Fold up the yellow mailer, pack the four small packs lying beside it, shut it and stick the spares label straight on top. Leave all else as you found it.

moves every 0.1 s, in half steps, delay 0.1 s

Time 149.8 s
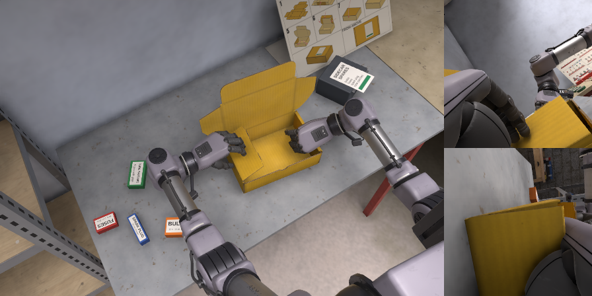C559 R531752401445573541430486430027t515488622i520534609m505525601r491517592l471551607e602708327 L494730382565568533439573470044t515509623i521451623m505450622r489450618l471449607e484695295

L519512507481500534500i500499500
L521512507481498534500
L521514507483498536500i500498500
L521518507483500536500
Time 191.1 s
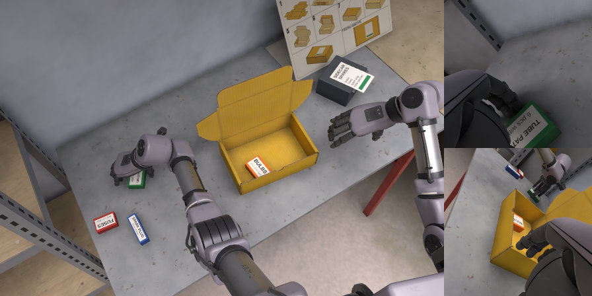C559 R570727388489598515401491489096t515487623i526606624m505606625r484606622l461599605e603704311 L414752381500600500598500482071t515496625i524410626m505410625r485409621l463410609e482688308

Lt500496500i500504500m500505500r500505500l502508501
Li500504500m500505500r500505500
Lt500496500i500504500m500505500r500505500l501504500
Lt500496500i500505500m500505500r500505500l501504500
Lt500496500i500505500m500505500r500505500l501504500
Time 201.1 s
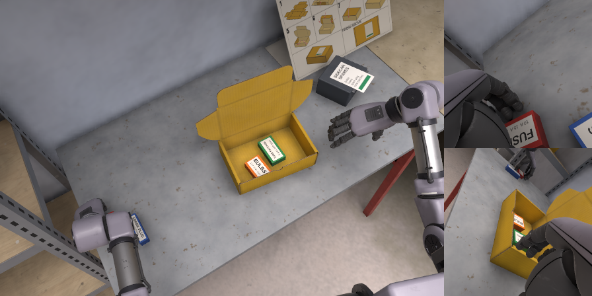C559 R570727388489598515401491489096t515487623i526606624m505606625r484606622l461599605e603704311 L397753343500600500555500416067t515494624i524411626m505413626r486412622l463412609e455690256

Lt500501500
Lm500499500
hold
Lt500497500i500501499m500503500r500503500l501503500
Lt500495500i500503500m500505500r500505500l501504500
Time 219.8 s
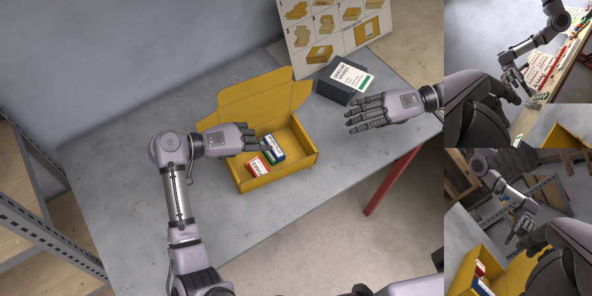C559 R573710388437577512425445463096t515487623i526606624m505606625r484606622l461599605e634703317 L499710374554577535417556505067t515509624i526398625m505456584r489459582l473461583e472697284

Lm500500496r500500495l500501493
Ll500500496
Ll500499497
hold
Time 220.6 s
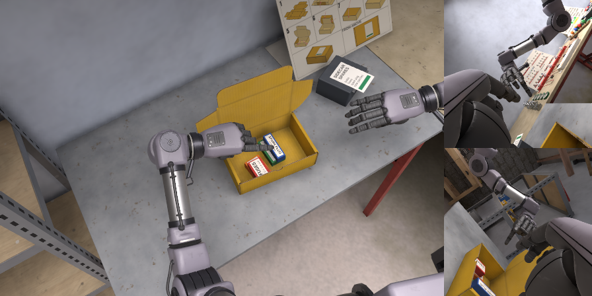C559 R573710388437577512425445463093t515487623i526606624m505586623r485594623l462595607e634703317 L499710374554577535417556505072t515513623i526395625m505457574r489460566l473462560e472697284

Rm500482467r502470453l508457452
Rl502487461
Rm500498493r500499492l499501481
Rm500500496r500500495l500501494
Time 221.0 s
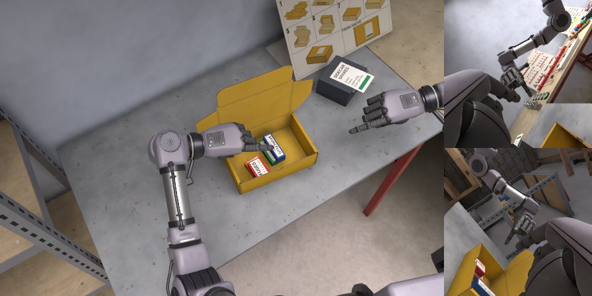C559 R573710388437577512425445463072t515487623i526605624m505544578r489539571l473537564e634703317 L499710374554577535417556505072t515513623i526395625m505457574r489460566l473462560e472697285

Rm500500497r500501496l500500497
Rl500500498
B502499505
B508495519
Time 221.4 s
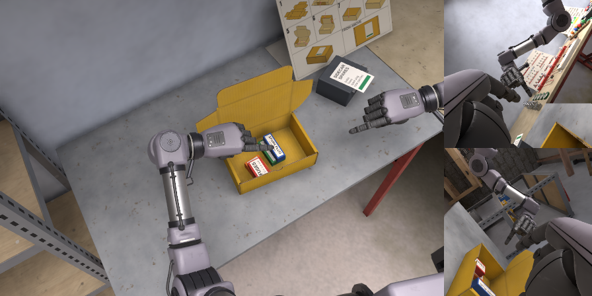C559 R573710388437577512425445463072t515487623i526605624m505544574r489540566l473537560e634703317 L499710374554577535417556505072t515513623i526395625m505457574r489460566l473462560e472697285

B516490537
B522486552
B525485559
B522486554
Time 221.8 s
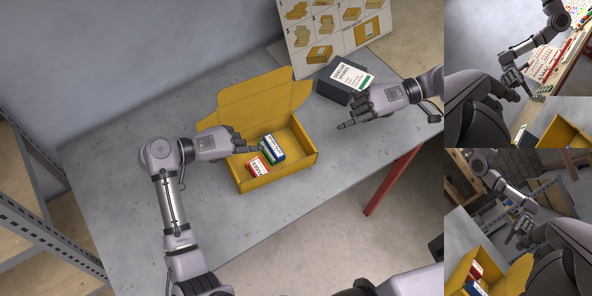C559 R564711394437577506429445457072t515487623i526605624m505543574r489540566l473537559e631703329 L491710372550577540417556498072t515513623i526395625m505457574r489460566l473462560e472697281

B517489540
B508494520
hold
hold
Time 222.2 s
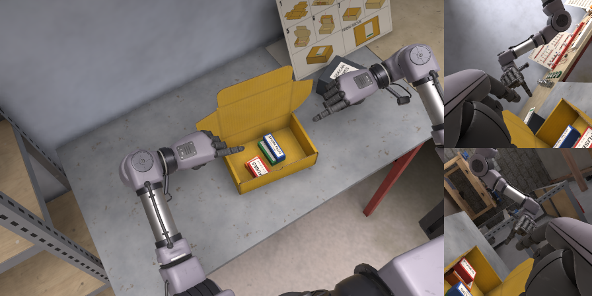C559 R550710401436577499435445448072t515487623i526605624m505543574r489540566l473537559e625703344 L481710371545577546418556488072t515513623i526395625m505457574r489460566l473462560e473697278

hold
hold
hold
hold
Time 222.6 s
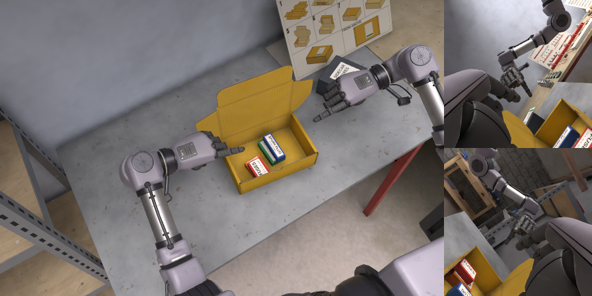C559 R551710400436577499434445449072t515487623i526605624m505543574r489540566l473537559e625703343 L481710370545577545418556488072t515513623i526395625m505457574r489460566l473462560e473697277

hold
hold
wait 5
R499498506t501504501i500499501 L495498505t500496501
R494488542498500500500t500509502i499492502 L469488532t500491502i499503501
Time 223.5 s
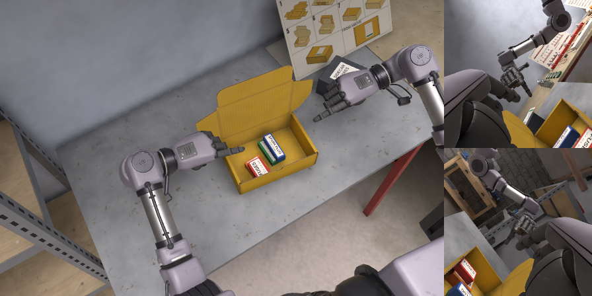C559 R551710400436577499434445449071t515488623i526605624m505543574r489540566l473537559e625703344 L481710370545577545418556488071t515512623i526395625m505457574r489460566l473462560e473697278

R487476579t500511501i499488501 L443478565498502500500t500489501i499507501
R476468604498502500500t500507500i499487500 L431470590t500493501i499510501
R466474600t500504500i500497500 L443474593498502500500t500496500i499510500
R457490579t500505500i500498500 L470490585t500496500i500503500
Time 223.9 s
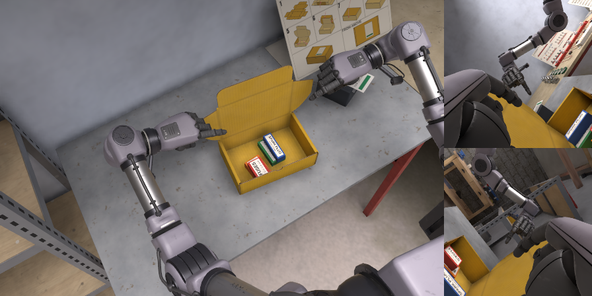C559 R546705418436577498434444450054t515499624i525591626m505543574r489540566l473537559e616692359 L469705386547577544418556488055t515501625i525406626m505457574r489460566l473462560e470684299

R446502555i500496500 L499502579i500503500
R444512523t501516501i499484500m500500498r500500498l500500498 L527514556t500497500i500503500
R450518495t500501500i500500499m500500499r500499500l500500501 L540518532t501484501i499518500m500500498r500499498l500500498
R472516484i501504500m500500501r500500501l500500501 L531516508t500499500i500500499m500499500r500500501l500500499
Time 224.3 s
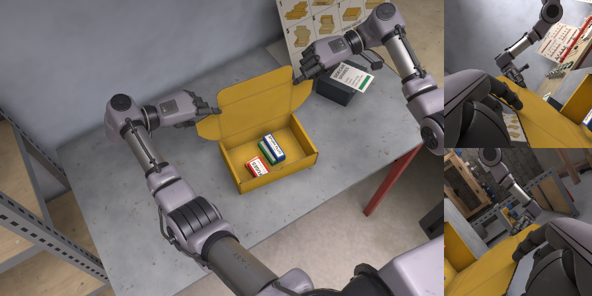C559 R537706426436577498434444450039t516509625i524582626m505544573r489540565l473538558e607684366 L471706398547577543418556489049t515497625i524410626m505457574r489460566l473462560e472675312

R489508490i501508500m500500501r500500501l500500501 L512508502t500493500i500506500m500500499r500500501
L500500502t500508499i501492500m500500501l500500501
hold
Lt500506499
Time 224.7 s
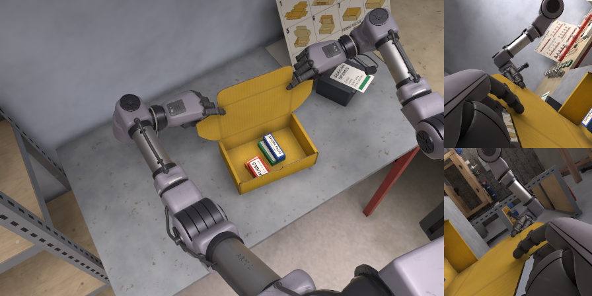C559 R534708424436577498434444450049t515503624i524590626m505543574r489540566l473537560e605685364 L473708399546577544418556488046t515495625i524412626m505457574r489460566l473462559e475677312

hold
hold
hold
hold
R505500495495514503500 L501502494501486494500
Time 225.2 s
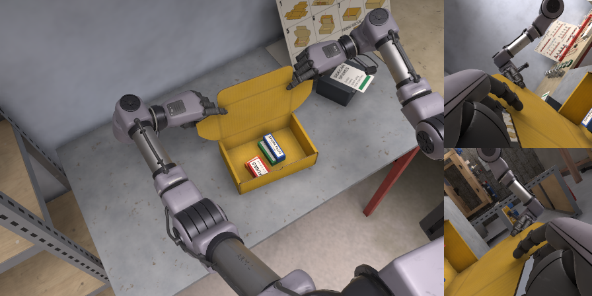C559 R534708424436577498434444450049t515503624i524590626m505544574r489540566l473537560e605685364 L473708398546577544418556488049t515497624i524410626m505457574r489460566l473462560e475677312

R507500491493528505500 L501502490499472490500
R510504483487532506500 L505504480496468487500
R506502485483532506500 L506502485492468485500
R504500488481532506500 L505500491490468483500
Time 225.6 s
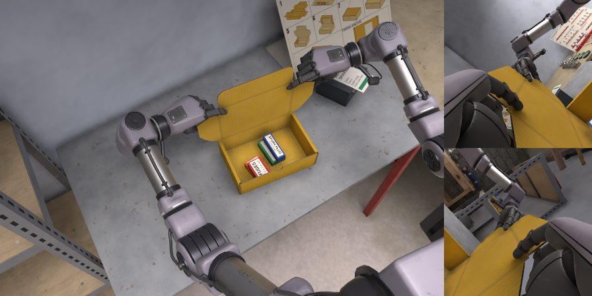C559 R536708422434575505427439469049t514503624i524590626m505544574r489540566l473537560e610694355 L474708396543575550427561470049t514498624i524410626m505457574r489460566l473462560e476689299

R502502486481532507500i500499500 L508502489491468481500
R502504484481530509500 L510504487493468481500t501499501i500500499
R500506486483532510500t502500500 L510504489495468479500t502499501
R500506486482532512500 L511504491497468479500
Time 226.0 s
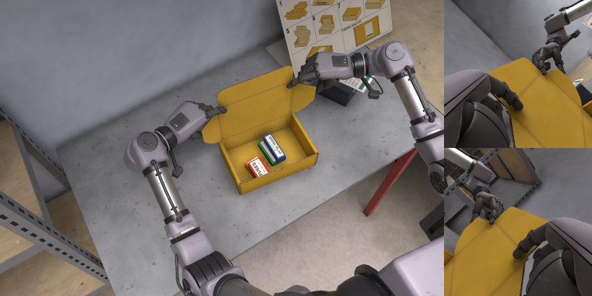C559 R536708419432573510427432494049t513503624i524590626m505544574r489540566l473537560e614702344 L475708394541573555444568452049t513498624i524410625m505457574r489460566l473462560e479697288

R498506486480530511500t503500501 L511506491497470477500
R496504485480530511500 L513506492495470477500t503499500
R494504485480530511500 L515504494493470477500
R490504485478528513500i500499500 L519504494493474475500t504499500
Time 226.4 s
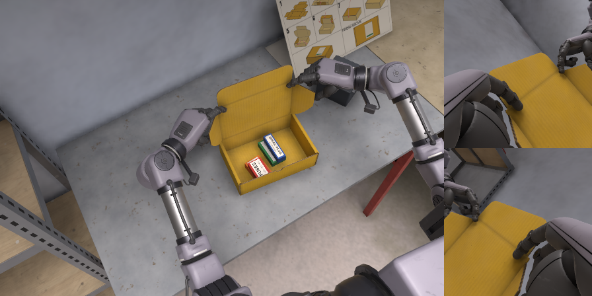C559 R535708417429569515434427518049t514503625i524589626m505544574r489540566l473537560e614707333 L477709393539569561466572440048t514496624i524411625m505457574r489460566l473462560e484703278

R488504484476522515500t502508500i500492500m500500499r500500499l500500499 L521504497496478473500t504500500
R480500483475512519500t502516500i499484500m500500497r500500497l500500497 L526500503496488469500
R472496484477504523500t502520499i499482499 L531498508499496466500
R467494488482494528500t501495500i501509500m500500501r500500501l500500501 L530496514507506467500t503501500i500498501
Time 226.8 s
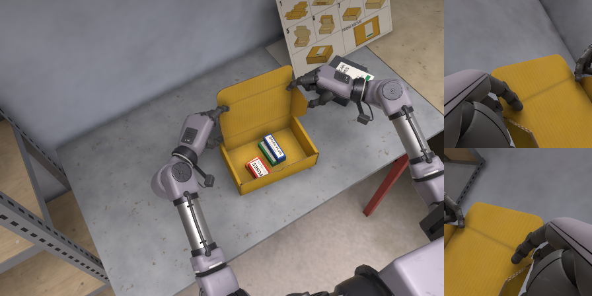C559 R532708413422562511446425537030t514514625i523574626m505544572r489540564l473538557e611709326 L483709393547562563488575435048t515497624i524411625m505457574r489460566l473462560e489706275

R471496492489488533500t502487499 L526496514514512470500
R500502500496482530500t502484499 L500500502517518476500
R531508510499480524500t502490498m500500501 L473506488517520482500
R545508522501478520500 L452508483516520488500t500492501i500505500m500500499r500500499l500500499
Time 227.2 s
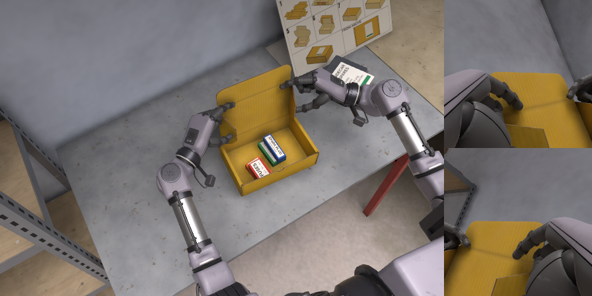C559 R530708412412547501456418536051t515501624i524589626m505544574r489540566l473537559e613708330 L485708394562547563495582443050t517498624i524409626m505457574r489460566l473462560e487704278

R545508528504480519500t501498500 L447508489515520490500t498482500i499515500m500500497r500500497l500500497
R542504534504482517500 L446506495515520492500t499474498i498524498
R540504534504482515500t500503501 L450504497513518492500t498507499i500495499m500500501r500500501l500500501
R525502522503488508500t499505501 L468504498507510495500t499516500i501487500
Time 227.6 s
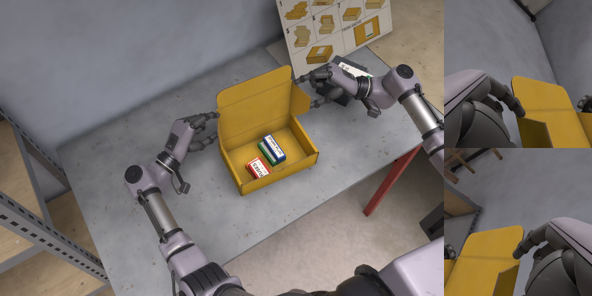C559 R539709418407535488463411528054t516498624i524589626m505543574r489540566l473538559e623701347 L473709391574534557494589455025t516480624i523424626m505457572r489460564l473462557e474693289

L486502498502504498500t499517500i501484499
R501502496t499503500 L499502496i500495500
hold
Rt500501500 Li500501500
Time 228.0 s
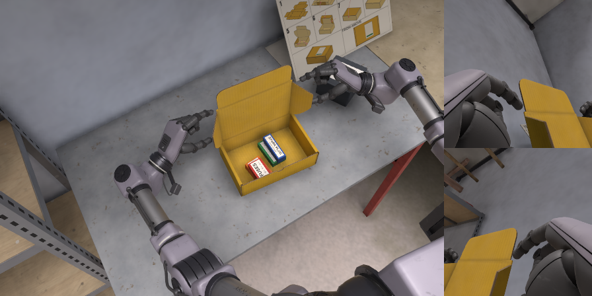C559 R541709419407534486464411527049t515502624i524589626m505543574r489540566l473538559e623699349 L472709391576533557494590456049t515497624i524409626m505456574r489460566l473462559e473691291

hold
R500500500 L502502500
R500500502
hold
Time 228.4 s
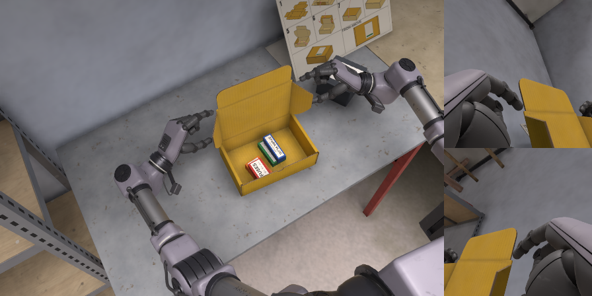C559 R541709419407534486464411527049t515503624i524589626m505543574r489540566l473538559e623699349 L472709391576533557494590456049t515497624i524410625m505456574r489460566l473462559e473692291

hold
hold
R495500505486500498500 L497500504489498492500
R492502511475498495500 L495502507478498487500
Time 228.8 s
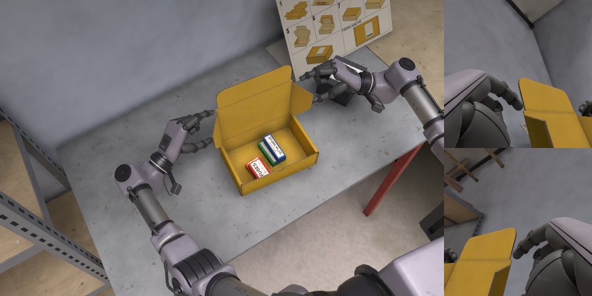C559 R541709420407534486464411527049t515503624i524589626m505543574r489540566l473538559e623699349 L472709391576533556494589455049t515497624i524410625m505456574r489460566l473462559e473692291

R490502515467498491500 L495502509470496484500
R490502517467498489500 L495502509470496484500
R490500517467498489500 L495502509470496482500
R490502513469498492500 L497502510472498482500
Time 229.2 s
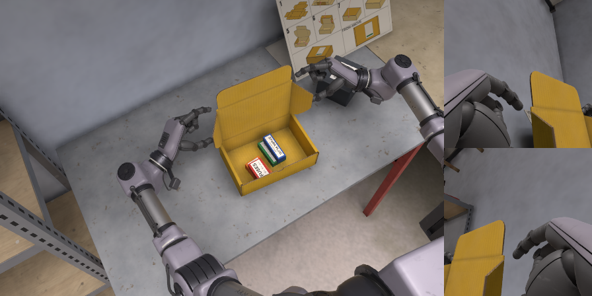C559 R538709423410535475457424548049t515503624i524589626m505543574r489540566l473538559e620698351 L471710393579535550507577436049t515497624i524410625m505456574r489460566l473462559e474693289

R484504498467498493500 L511504508472500480500
R478506481466496495500 L528506502475504478500
R472508470472490500500 L540508499483510479500
R470508468481484506500 L544508502493516481500
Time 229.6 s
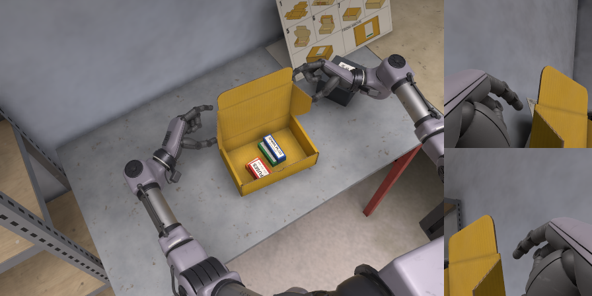C559 R534711419412531464453438562049t515503624i524589626m505543574r489540566l473538559e617699349 L476711393585531542515563423049t514497624i524410625m505456574r489460566l473462559e477696288

R472506470492480511500 L542508502504520486500
R478508467502478514500 L539508495511522491500
R491512462508476515500t501501500 L535512481517522496500
R503514460514478514500 L528514472520522501500t501500501
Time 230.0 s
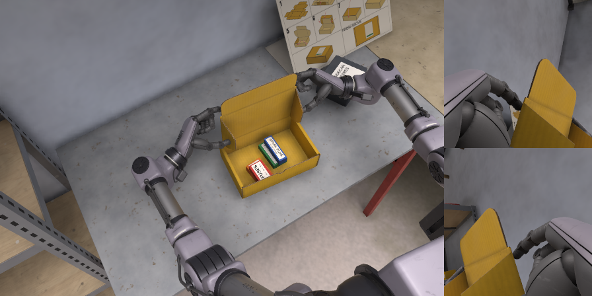C559 R530712412416523450449434555049t515503624i524589626m505543574r489540566l473538559e612696353 L484712391593523530508566426049t514497624i524410625m505456574r489460566l473462559e479693295

R511518461522486515500 L523518465525514507500
R513522463530494514500 L517520466530506514500
R515528466537500513500 L515528466532500518500t501499500
R514532470537502509500 L512530471532498520500
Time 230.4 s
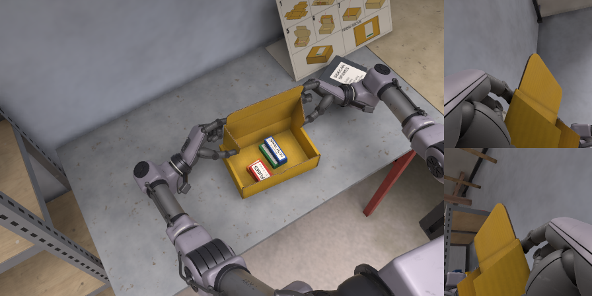C559 R533716405417525450453420537049t516503624i524591626m505543574r489540566l473538559e612696353 L488716385592525529497580440050t516497625i525409625m505456574r489460566l473462559e479693296

R511532475537502507500 L511532475531498524500
R509530479536502503500 L509530477527500526500i500502501
R510520487533498494500i500498500 L502520482516504528500i500503501
R511510493528494484500 L498512488508506531500t499500500
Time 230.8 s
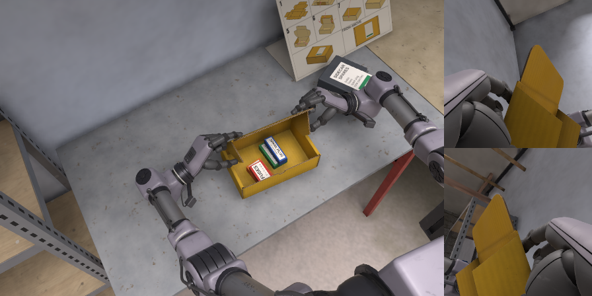C559 R535722401416533458456412519049t516503624i525591626m505543574r489540566l473538559e613697352 L489722381588533535485588455050t516497625i525408626m505456574r489460566l473462559e479694294

R512502502525490477500 L493502493499510534500
R512504502522488473500i500498499 L491504493495512534500i500504500
R513518492517490476500 L496518485494510529500i500505500
R515536480513492480500i500498500 L503536476495508524500
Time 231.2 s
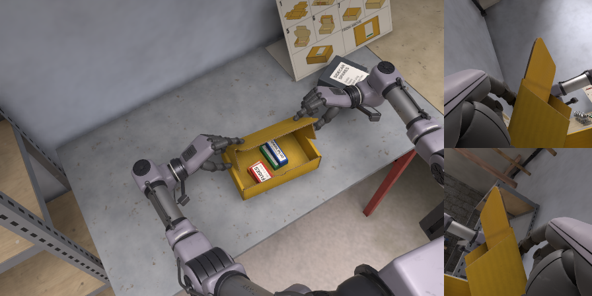C559 R538724401426554460441419500049t515503624i524590625m505543574r489540566l473538559e614698351 L487724379580553529461581456049t515497625i524410626m505456574r489460566l473462559e478694292

R518552470510494483500 L511552467493506519500
R516558472510496483500 L512560467494504517500
R511560477510498485500 L511560475494502517500
R509554481508498485500 L509556481496502516500
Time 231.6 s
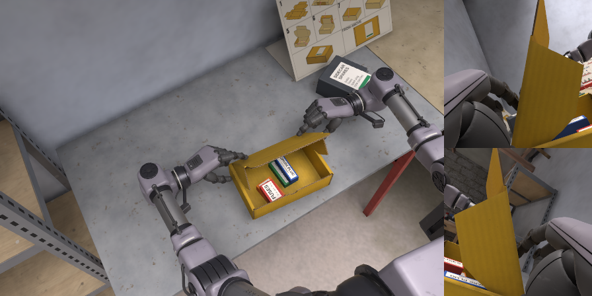C559 R541736396435566463432428491049t515503624i524590625m505543574r489540566l473538559e614701347 L489737372571566523448572454048t515497625i524412626m505456574r489460566l473462559e481698289

R506536489505498491500 L505534491497502510500i500501500
L503514494i500501500
Ri500498501 L500502498500500502500i500499500
hold
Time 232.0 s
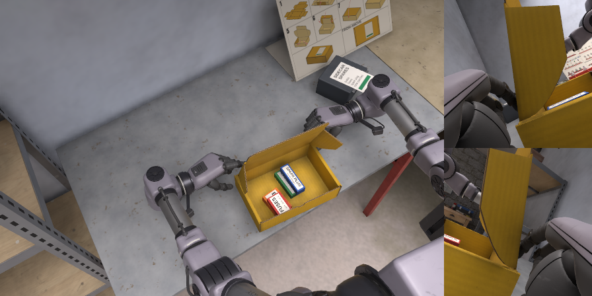C559 R542741394438569464429431489048t515503624i524590625m505543574r489540566l473538559e614701346 L490741371569569521445569454048t515497625i524412626m505456574r489460566l473462559e482698289

hold
hold
hold
R504500501494512503500 L496498497499486494500
R510500501487526506500 L493498495498474486500
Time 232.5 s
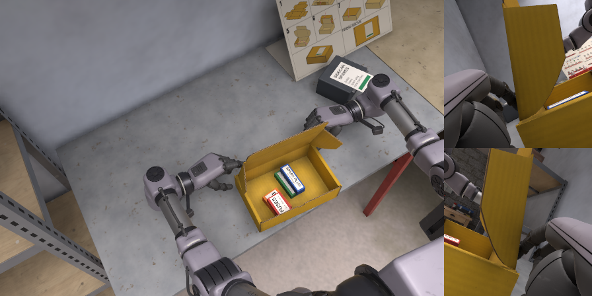C559 R542741395438569464429431489048t515503624i524589626m505543574r489540566l473538559e614701346 L489741371569569522445569454048t515497625i524411626m505456574r489460566l473462559e482698288

R514502498483532510500i500501499 L491502489496468481500
R512500500483534510500 L493500491496466481500
R509496505485534510500 L491498495496466481500
R510498503485532510500i500501500 L491498495496466481500
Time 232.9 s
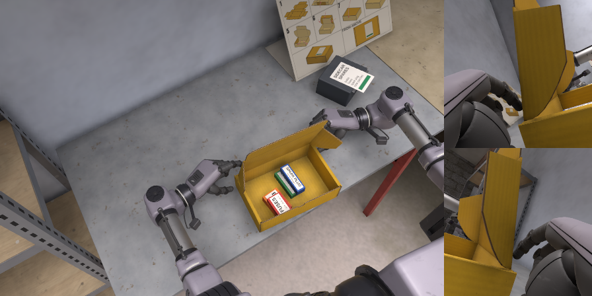C559 R544740396425561473434426516048t515503624i524589625m505543574r489540566l473538559e623707335 L487740370570561538469574440048t515497625i524411626m505456574r489460566l473462559e483703274

R510500501485532510500 L493500493496468481500
R510500501485532510500 L493500493496468481500
R510498501485532510500 L493498493496468481500
R508500499485532508500 L497500492496468483500
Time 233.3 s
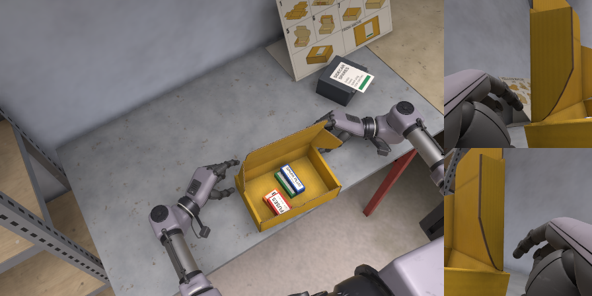C559 R546740396417554483444425536048t515503624i524590625m505543574r489540566l473538559e627709328 L486740369568554550490574434048t515497625i524411626m505456574r489460566l473462559e484705266

R500502486484526500500 L512502489489474488500
R491504475483518492500 L524504489483482492500
R483500476489510492500 L529502498488490496500
R480500487 L523500509496496499500
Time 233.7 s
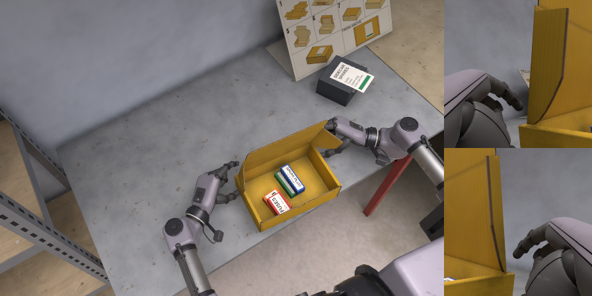C559 R545740393416554491450432554049t514503624i524590625m505543574r489540566l473538559e629712315 L489741367563554557508568427049t514497624i524411626m505456574r489460566l473462559e491708254

R476498513 L508498527
R472502530500500502500 L494500542
R468502542t504505501 L485502550t505495501
R468500546t505507501 L483500552t506492501
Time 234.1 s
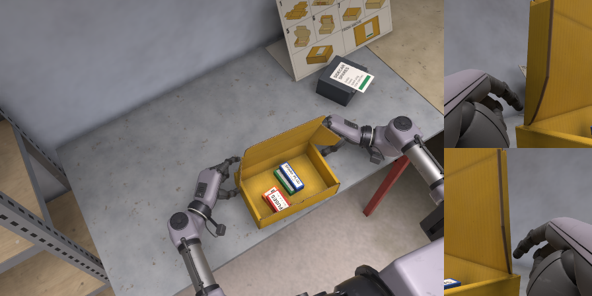C559 R541740398417555490449432553054t511498623i524590625m505543574r489540566l473538559e624711320 L487740373562555556507568427055t511503623i524411626m505456574r489460566l473462559e490708260

R468498544t506508501 L483500552t507490501
R468498542t507509501 L483498550t507489501
R468500542t508510501 L483498550t508489501
R468498542 L483498550t509489501
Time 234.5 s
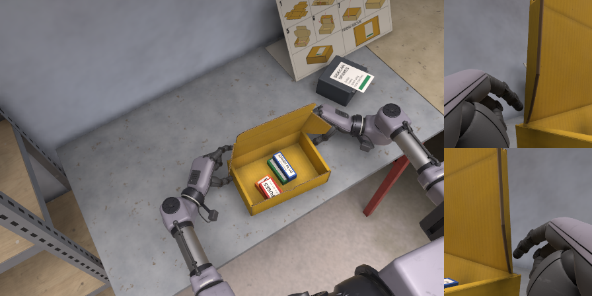C559 R536740407417555490449432553053t511499624i524590625m505543574r489540566l473538559e619709329 L482741383562555556506568427052t511501624i524411626m505456574r489460566l473462559e488706272

R468498544t509511501 L485498550t509489501
R472496541t510511501 L486496546t510489501
R486496528 L486494528t510488501
R502494514t510511501 L487492508t511488501
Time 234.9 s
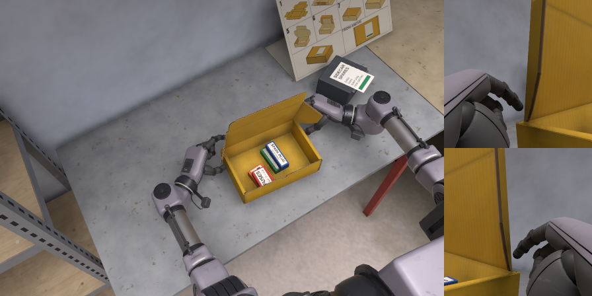C559 R533740415417555490449432553050t514501624i524590625m505543574r489540566l473538559e615705339 L478740391562555556506568427050t514499624i524411626m505456574r489460566l473462559e485702282

R513492506t509511501 L485494494t509489501
R518494504t506508501 L485494492
R511494506t502504501 L488494496
Rt495495500 L494496499500500498500t496504500
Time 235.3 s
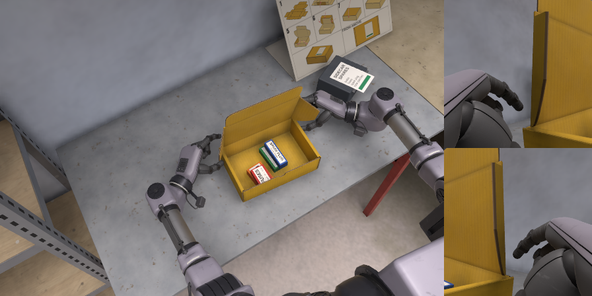C559 R536739417416554491450432554040t522511625i524590625m505543574r489540566l473538559e617705339 L475739389562554557507568427040t522488625i524411626m505456574r489460566l473462559e483701281

Rt493492499 Lt493508500
hold
Lt497505499
hold
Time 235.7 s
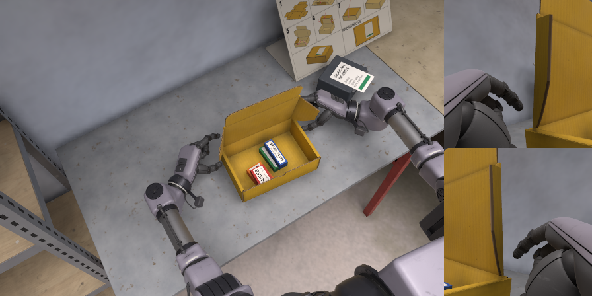C559 R536738417416554491450432554048t516504624i524590625m505543574r489540566l473538559e617705339 L475739389563553557508568427047t516496625i524411626m505456574r489460566l473462559e483701281

R510486499496496501500 L495486491499504496500t499501500
R528458500489486507500 L485456474498512488500
R536436499488480513500 L482434465502516484500
R529428498494480517500 L488426472510516485500
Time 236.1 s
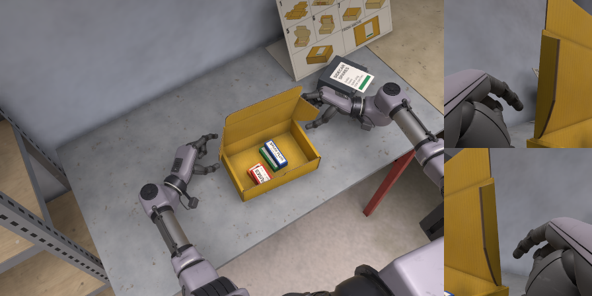C559 R539733416415551483449433554048t515503624i524590625m505543574r489540566l473538559e619704340 L473733386568550553508567426048t515497625i524411626m505456574r489460566l473462559e481701279

R517430494503486521500 L496428481518514488500
R505428493509490525500 L503430490525510491500
R493440489509492525500 L512442498523508491500
R482460485503492521500 L524460505517508490500
